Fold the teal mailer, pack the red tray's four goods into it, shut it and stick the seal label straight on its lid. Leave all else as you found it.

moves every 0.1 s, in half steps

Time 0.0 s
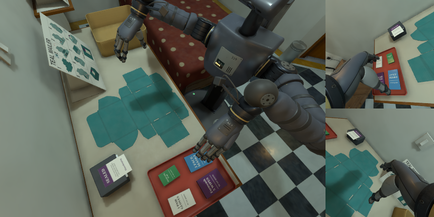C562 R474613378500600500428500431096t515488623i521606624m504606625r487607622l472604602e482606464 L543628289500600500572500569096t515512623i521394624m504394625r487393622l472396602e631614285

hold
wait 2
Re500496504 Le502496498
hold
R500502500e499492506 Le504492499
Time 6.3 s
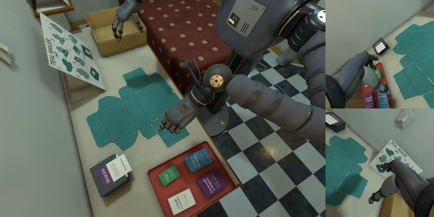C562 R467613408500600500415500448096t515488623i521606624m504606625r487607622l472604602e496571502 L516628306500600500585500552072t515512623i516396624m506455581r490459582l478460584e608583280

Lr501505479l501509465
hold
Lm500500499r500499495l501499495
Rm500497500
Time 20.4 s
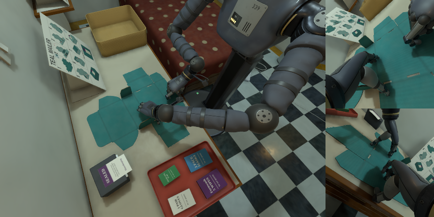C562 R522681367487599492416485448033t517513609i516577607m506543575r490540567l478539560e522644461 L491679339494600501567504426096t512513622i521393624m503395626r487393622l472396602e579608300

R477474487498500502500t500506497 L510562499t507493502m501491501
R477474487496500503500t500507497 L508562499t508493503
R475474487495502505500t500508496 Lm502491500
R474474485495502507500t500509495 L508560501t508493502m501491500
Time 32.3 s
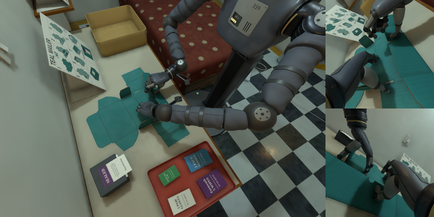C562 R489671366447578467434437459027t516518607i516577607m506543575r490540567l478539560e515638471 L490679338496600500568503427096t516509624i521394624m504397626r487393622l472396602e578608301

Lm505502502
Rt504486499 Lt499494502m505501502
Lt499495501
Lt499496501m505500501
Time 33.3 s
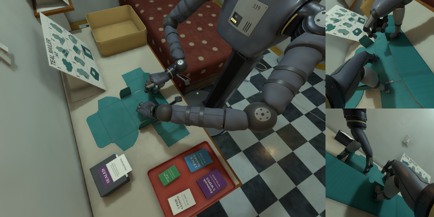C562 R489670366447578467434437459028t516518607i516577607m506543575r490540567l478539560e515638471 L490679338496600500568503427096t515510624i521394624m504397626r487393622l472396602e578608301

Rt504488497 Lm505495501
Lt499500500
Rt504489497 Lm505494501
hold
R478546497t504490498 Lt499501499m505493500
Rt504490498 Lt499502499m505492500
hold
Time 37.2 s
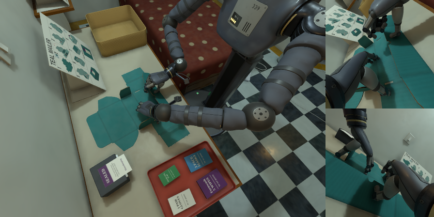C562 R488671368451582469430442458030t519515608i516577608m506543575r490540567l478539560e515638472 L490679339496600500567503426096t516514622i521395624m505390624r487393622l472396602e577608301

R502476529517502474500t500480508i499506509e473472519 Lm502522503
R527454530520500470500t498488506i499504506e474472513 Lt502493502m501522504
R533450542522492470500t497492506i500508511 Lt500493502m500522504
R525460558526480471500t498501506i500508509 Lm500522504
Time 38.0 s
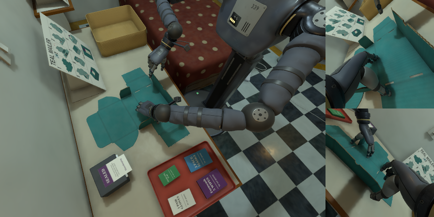C562 R497657395486599492435485425055t515499624i515595625m506543575r490540567l478539560e504615494 L489679339496600501567504426096t516515621i521394624m505391625r487393622l472396602e577608301

R500492583523462481500t500495500i500506500 Lm500524503
R500494583523462479500t499496500i500503500 Lt499492502
R502498583523462479500t499490499i500508499 Lm500524503
R502504581523462481500t499498500i500501500 Lt499491502
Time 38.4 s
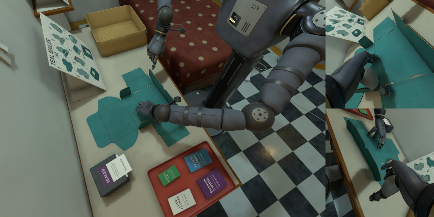C562 R499655414500600506458506410067t515492624i515602625m506543575r490540567l478539560e506596510 L489679339496600502567504425096t516516621i521394624m504392625r487393622l472396602e577608301

R501532561518472486500t500494499i500505499
R498566534511484489500 Lt499492502m500525503
R497584512
R494582499 Lt498492502
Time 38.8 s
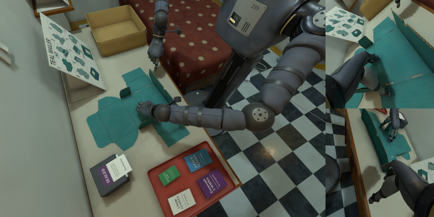C562 R500668421504599513468514406072t515488623i515606624m506543575r490540567l478539560e509593514 L490679340496600502566504425096t515516621i521394624m504392625r487393622l472396602e578608301

R494570497 Lm501526503
R494554497
R494532497 Lm501526502
hold
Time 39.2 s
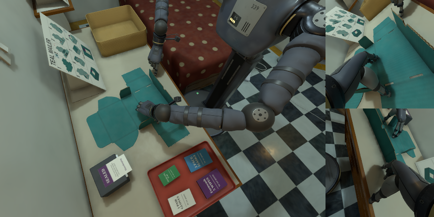C562 R500677421504599513468514406072t515488623i515606624m506543575r490540567l478539560e509598512 L489679340496600502567504426096t515516621i521394624m504393625r487393622l472396602e578608301

hold
Lm501526502
hold
Lm501527502
R497504494
R497502494 Lt497491502
hold
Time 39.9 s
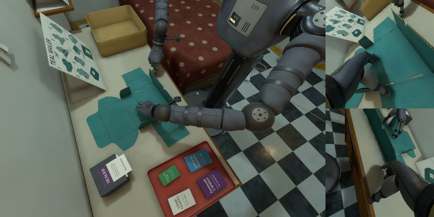C562 R500677421504599513468514406072t515488623i515606624m506543575r490540567l478539560e509598512 L489679340496600502567504426096t515516621i521394624m504393625r487393622l472396602e578608301

hold
hold
R495504495 Lm501528502
hold
hold
hold
hold
Lt497491502
hold
Lm501529502
hold
hold
Lt496491502
hold
hold
hold
hold
Lm501529502
hold
hold
Lm501530501
hold
hold
Lm501530502
hold
hold
hold
hold
hold
hold
hold
Lm502529502
hold
hold
hold
Lm501529502
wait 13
Lt496491501
hold
hold
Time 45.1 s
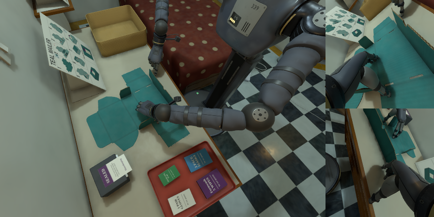C562 R500677421504599513468514406072t515488623i515606624m506543575r490540567l478539560e509598512 L489679340496600502567504426096t515517621i521394624m504393625r487393622l472396602e578608301

Lt495491502
Lt496490502
Lt497490502
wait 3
Lt497490502
hold
R486502496500498500500
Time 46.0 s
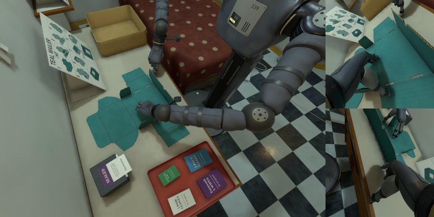C562 R500677421504599513468514406072t515488623i515606624m506543575r490540567l478539560e509598512 L489679340496600502567504426096t515517621i521394624m504393625r487393622l472396602e578608301

R464500496
R446500493500496498500
R437498484e480494481
R439498472e477504473 Lt498489502
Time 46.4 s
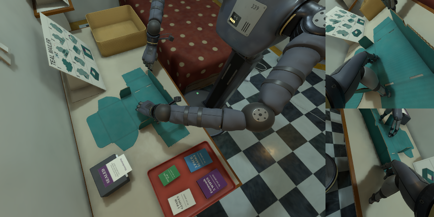C562 R492676420504599513470514405072t515488623i515605624m506543575r490540567l478539560e507597510 L489679340496600502567504426096t515517621i521394624m504393625r487393622l472396602e578608301

R445498459
R456498448i500501500
R467496439
R484498436
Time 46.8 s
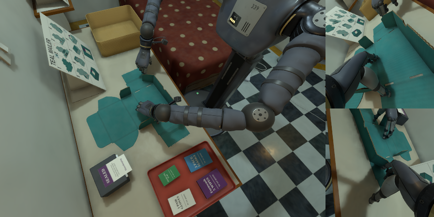C562 R483674409504599513470514405071t515488623i515603625m506543575r490540567l478539560e502601502 L489679340496600501567504426096t515516621i521394624m504393625r487393622l472396602e578608301

R500500434i500503499
R514502437 Lt498489503
R527504443i500504498
R538506452
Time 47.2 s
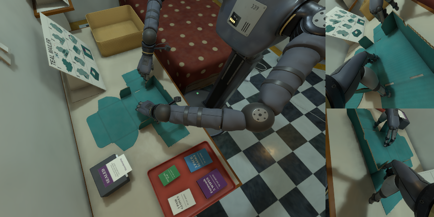C562 R488674397504599513470514406072t515488623i515605624m506543575r490540567l478539560e499607493 L489679340496600502567504426096t515517621i521394624m504393625r487393622l472396602e578608301

R551508466
R551510480
R543508491i501505498
R531508498i501506498 Lt498489502
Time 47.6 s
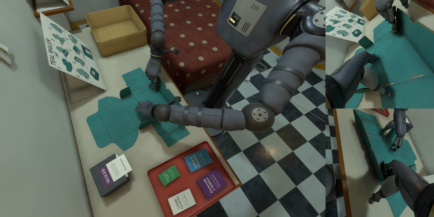C562 R498675395504599513470513406071t515488623i515604624m506543575r490540567l478539560e499611490 L489679340496600502567504426096t515517621i521394624m504393625r487393622l472396602e578608301

R514506498
Rm500500499
Ri500502499 Lt498491502
Ri500498501
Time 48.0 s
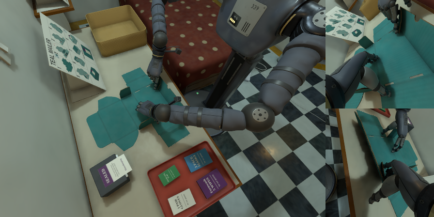C562 R500675395504599513470514406074t515488623i515608623m506544574r490540567l478539560e500612490 L489679340496600502567504426096t515516621i521394624m504393625r487393622l472396602e577608301

hold
Ri500498501
hold
Ri500498501 Lt497491501
hold
Ri500498501
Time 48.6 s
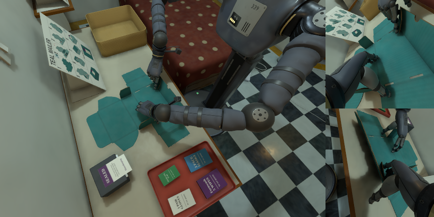C562 R500675395504599513470514406073t515488623i515606623m506543574r490540567l478539560e500612490 L489679340496600502567504426096t515516621i521394624m504393625r487393622l472396602e578608301

Lm501530502
Ri500498501 Lt498491502
Lt498490502
Rt500501500 Lm501530501
R480502496 Lt498489503
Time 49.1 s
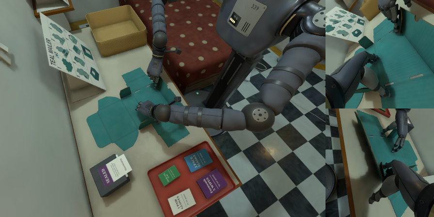C562 R500675395504599513470514406072t515488623i515605624m506543574r490540567l478539560e500612490 L489679340496600502567504426096t515517621i521394624m504393625r487393622l472396602e578608301

R456496497t500503501i500498501
R439480503t500504501i500496501 Lt498488503
R436460512t500505501i500495501e486460514
R445444517t500507501i500495501 Lt498486503
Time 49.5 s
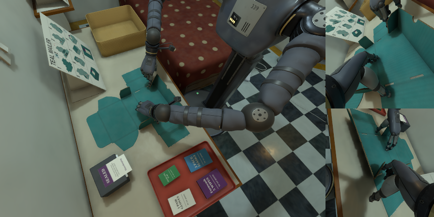C562 R490670396504599513470514405064t515493624i515598626m506543574r490540567l478539560e498607492 L489679340496600502567504426096t515517621i521394624m504394625r487393622l472396602e578608301

R459432519t500506500i500498499 Lt498487503
R465430520500496500500t500510499i500495499
R463434522496488500500t500510495 Lt498487503
R453462522490476499500t500511490i500497498 Lm501529502
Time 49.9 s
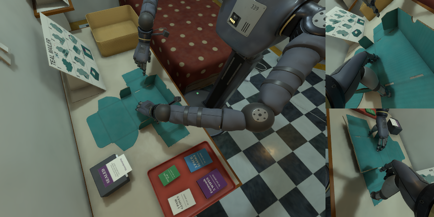C562 R482655402503599512474512404048t515504623i515590627m506543574r490540567l478539560e497598498 L489679340496600502567504426096t515517621i521394624m504393625r487393622l472396602e577608301

R437500522482462498500t500504493i500494489
R425526521478452497500t500505491i500490484
R421534520476450499500t500504494i500493489
R425540519476452499500t500510494i500496502m500500499r500500498l501500499
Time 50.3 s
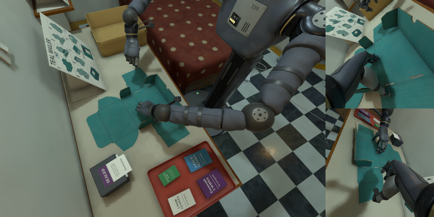C562 R469657407503600497505497400035t515512612i515580612m506543574r490540567l478539560e499597500 L489679340496600502567504426096t515516621i521394624m504393625r487393622l472396602e578608301

R431550518478454499500t501505494i501497495m500500501r500500499l501500500
R444560513482462500500t500506498i501493496m500500499l500500499
R465570510490478501500t501513498i503485493m500500497r500501498l500500498 Lt498488503
R481570506t500499499i500501498m500500501r500500501l500500501
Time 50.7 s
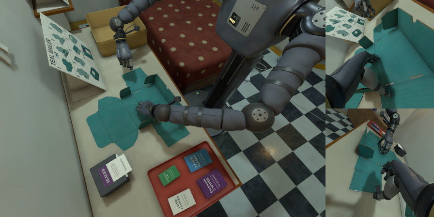C562 R458668410505599485531484406021t516522608i517572610m506543573r490540565l479539559e498606492 L489679340496600502567504426096t515516621i521394624m504393625r487393622l472396602e578608301

R490558501m500500502r500500501l500500501 Lm500529502
R492540499
R494522497
Lt498489502m501529502
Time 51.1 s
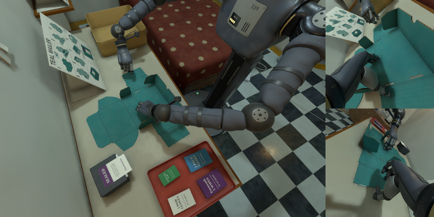C562 R457676411505599485531484406028t516518607i516577608m506543574r490540566l478539560e499610490 L489679340496600502567504426096t515516621i521394624m504393625r487393622l472396602e578609301

hold
hold
Lt498490502
Lt498491501
hold
hold
Lt498491502
hold
hold
Lt498490502
hold
hold
Lt498490502
hold
Lt498489502
hold
Lt498489503
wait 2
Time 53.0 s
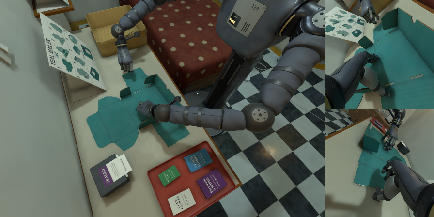C562 R457676411505599485531484406028t516517607i516577608m506543574r490540566l478539560e499610490 L489679340496600502567504426096t515517621i521394624m504394625r487393622l472396602e578609301

Lt498488503
hold
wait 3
R495520495 Lt498489502
R495536495 Lm502529502
